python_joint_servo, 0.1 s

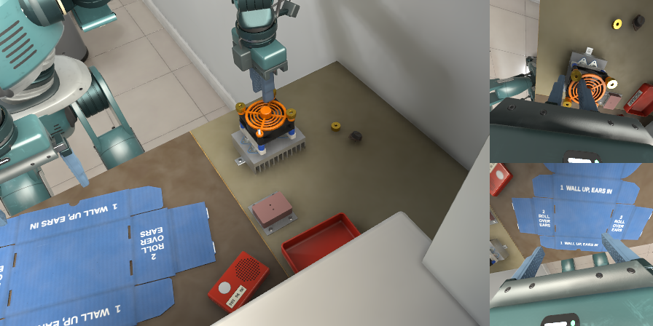R joints 102 12 -84 92 -78 98 -99, 417 13 987, 0 0 -100, 0 -100 0, 110. L joints 67 94 -63 119 93 -91 117, 332 427 900, 1 0 -100, 100 2 1, 26. Torso joints 310. Base. Camera 872 148 1459, -57 23 -79, 49 87 -10
right.servo_j([1.778, 0.218, -1.469, 1.604, -1.362, 1.709, -1.729])
right.gripper.move(0.110)
left.servo_j([1.168, 1.643, -1.107, 2.083, 1.622, -1.595, 2.043])
left.gripper.move(0.026)
torso.move(0.310)
base.move(0.000, 0.000, 0.000)

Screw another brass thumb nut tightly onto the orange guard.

right.servo_j([1.778, 0.217, -1.469, 1.604, -1.362, 1.709, -1.728])
left.servo_j([1.161, 1.677, -1.113, 2.123, 1.634, -1.581, 2.054])
left.gripper.move(0.025)
